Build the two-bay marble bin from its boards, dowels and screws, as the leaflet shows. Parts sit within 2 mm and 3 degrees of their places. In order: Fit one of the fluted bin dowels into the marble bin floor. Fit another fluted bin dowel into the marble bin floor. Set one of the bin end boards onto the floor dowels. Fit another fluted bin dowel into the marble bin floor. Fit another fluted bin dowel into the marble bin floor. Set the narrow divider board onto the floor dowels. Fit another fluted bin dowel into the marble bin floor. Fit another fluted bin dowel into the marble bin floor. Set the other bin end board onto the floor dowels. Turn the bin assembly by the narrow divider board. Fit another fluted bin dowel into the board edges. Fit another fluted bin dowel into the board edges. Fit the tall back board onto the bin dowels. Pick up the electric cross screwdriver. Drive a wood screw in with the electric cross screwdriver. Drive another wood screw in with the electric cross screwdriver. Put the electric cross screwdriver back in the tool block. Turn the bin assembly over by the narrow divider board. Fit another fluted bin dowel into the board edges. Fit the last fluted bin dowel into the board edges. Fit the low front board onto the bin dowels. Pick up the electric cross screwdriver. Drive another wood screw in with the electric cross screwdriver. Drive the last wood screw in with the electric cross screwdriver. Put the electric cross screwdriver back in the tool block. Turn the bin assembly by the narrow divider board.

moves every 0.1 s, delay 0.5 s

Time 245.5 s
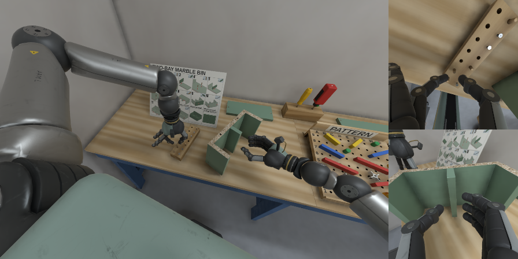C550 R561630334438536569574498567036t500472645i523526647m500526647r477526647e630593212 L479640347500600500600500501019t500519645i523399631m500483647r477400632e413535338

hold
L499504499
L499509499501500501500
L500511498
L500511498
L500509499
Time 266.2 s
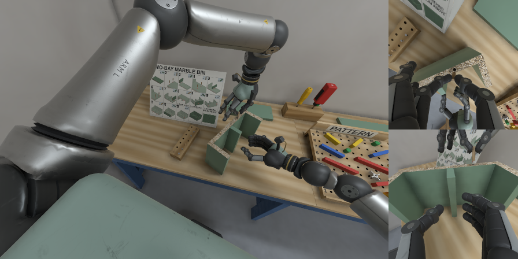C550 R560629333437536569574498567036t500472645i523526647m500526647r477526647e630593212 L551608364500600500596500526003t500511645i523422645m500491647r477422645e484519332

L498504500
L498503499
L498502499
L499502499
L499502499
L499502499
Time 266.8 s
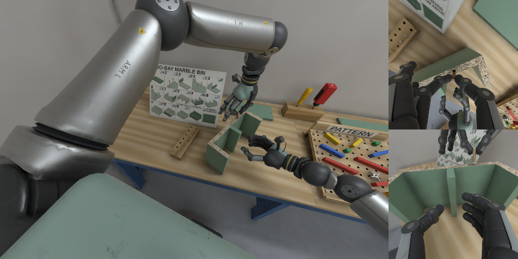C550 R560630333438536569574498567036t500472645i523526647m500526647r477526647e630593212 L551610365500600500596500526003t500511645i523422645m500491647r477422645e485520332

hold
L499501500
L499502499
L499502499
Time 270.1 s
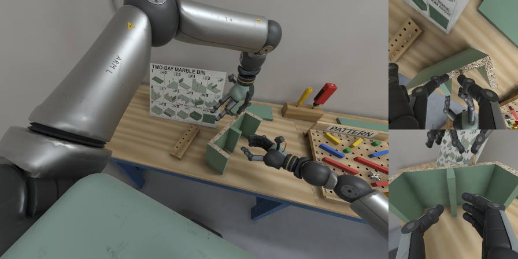C550 R560629334437536569574498567036t500472645i523526647m500526647r477526647e630593212 L547609363500600500596500527016t500517645i523399630m500484647r477401632e480518334

L498509499t500502501
L497510498
L497511498
L497512498t500503502
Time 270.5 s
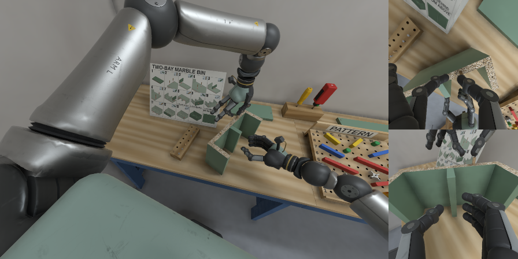C550 R561630334438536569574498567036t500472645i523526647m500526647r477526647e630593213 L548611364500600500596499527015t500516644i523398629m500484647r477398629e479519335

L497512498t500504502
L497513498
hold
Lt500506503
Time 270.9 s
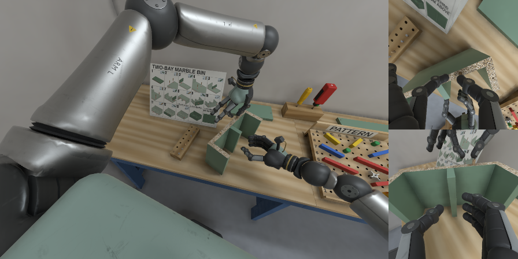C550 R561630334438536570574498567036t500472645i523526647m500526647r477526647e630593213 L548612364501600501596499527014t500516644i523398629m500484647r477398629e479520335

hold
Lt500507504
L496510498t500508504
L496503498
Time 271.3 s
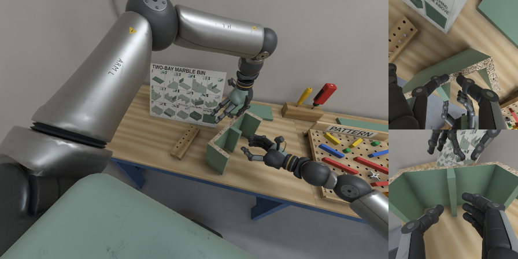C550 R561630334438536570574498567036t500472645i523526647m500526647r477526647e630593213 L548613364502600501596498527014t500515643i523398629m500484647r477398629e479521336

L497493498t500509504
L498481498
L499470498t500501501
L498474498t500496499
L498483498t500495498
hold
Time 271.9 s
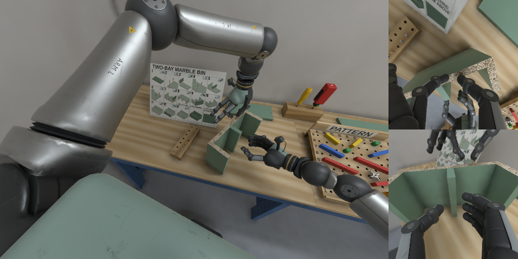C550 R561630334437536569574498567036t500472645i523526647m500526647r477526647e630593213 L548612363500600500596500527018t500520646i523398629m500484647r477398629e479520335

hold
hold
L498499500
L498498499
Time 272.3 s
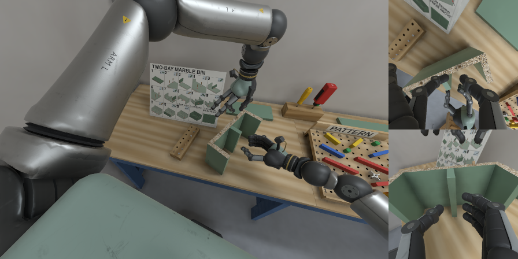C550 R560629333437535570574498567036t500472645i523526647m500526647r477526647e630593213 L547602363500600500596500527019t500520646i523398629m500484647r477398629e479515332

R499496499e499497502 L498495499e502497500
R499490499e499491502 L499490499e502491500
R499482500e500484502 L499483500e502484500
R498477499e500480502 L498478499e502480499
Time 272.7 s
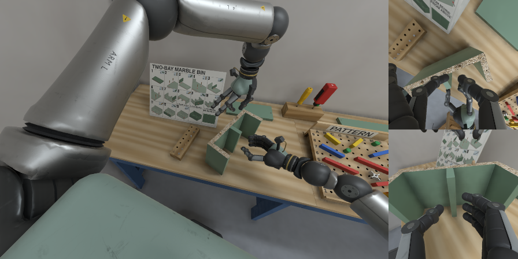C550 R560629333437536569574498567036t500472645i523526647m500526647r477526647e630593212 L547602363500600500596501527017t500518645i523398629m500484647r477398629e479514332

R498473499e501477502 L498472499e502478498
R499474499e501478502 L498473499e502479499
R499477500e500480502 L499477499e503481499
R499480500e499481502 L499482500e503482500
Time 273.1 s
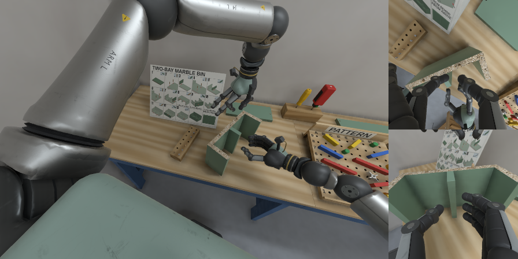C550 R560629333437536569574498567036t500472645i523526647m500526647r477526647e630594212 L547602363500600500596500527017t500518645i523398629m500484647r477398629e479515332

R499479500e499480502 L498480500e502481500
R499479499e499480502 L498479499e502481500
R498478499e500480502 L498478499e502480500
R498478499e500480502 L498478499e502481500
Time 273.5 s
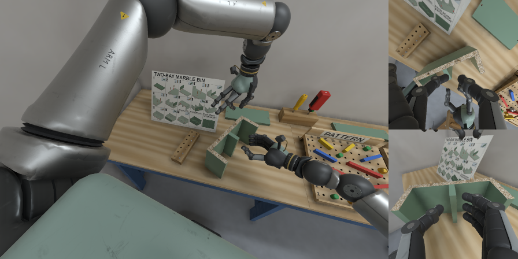C550 R560628333438536570574498567036t500472645i523526647m500526647r477526647e630592212 L547600363500600500596500527017t500518645i523398629m500484647r477398629e479513332

R499479499e499480502 L498479499e502481500
R499479499e499480502 L499479499e503481500
R498481500e499480502 L499481499e503482500
R498485500e498482503 L498485499e502484501
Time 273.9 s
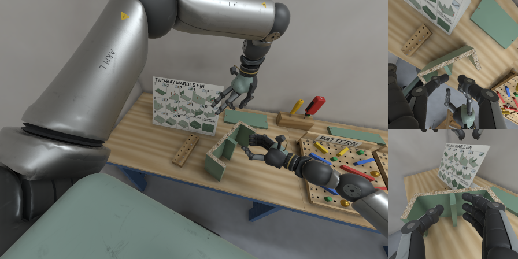C550 R561628333437536569574498567036t500472645i523526647m500526647r477526647e630594212 L547600363500600500596500527017t500518645i523398629m500484647r477398629e479514331

R499492499 L498493499
L498497500
hold
hold
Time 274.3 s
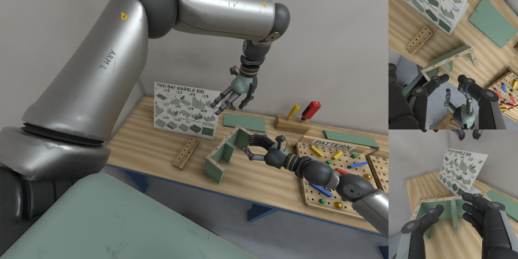C550 R560628333438536570574498567036t500472645i523526647m500526647r477526647e630593212 L548601363500600500596500527017t500518645i523398629m500484647r477398629e479514331

hold
R498499500
B502498505
B507493515
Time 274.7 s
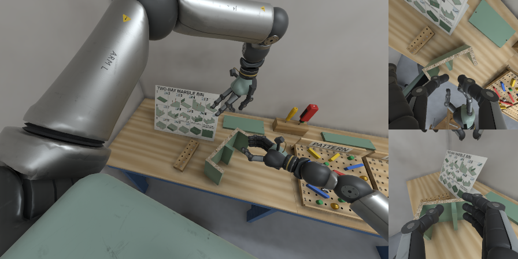C550 R560630333437536569574498567036t500472645i523526647m500526647r477526647e630593212 L547602363500600500596500527017t500518645i523398629m500484647r477398629e480514332

B513487529
B520482542
B525478553
B530474563
B533471569
